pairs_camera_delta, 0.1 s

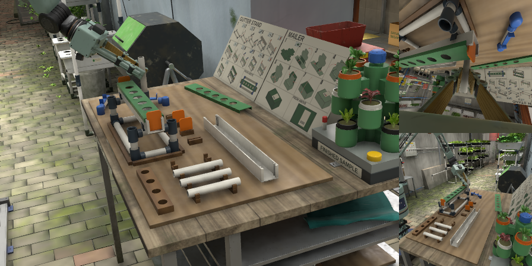R -211 -217 1642, 84 53 8, 17 -40 90, 20. Base. Camera 628, -7 -92 -39

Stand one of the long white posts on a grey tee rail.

position x=+0 y=+1 z=+1 grip=-20
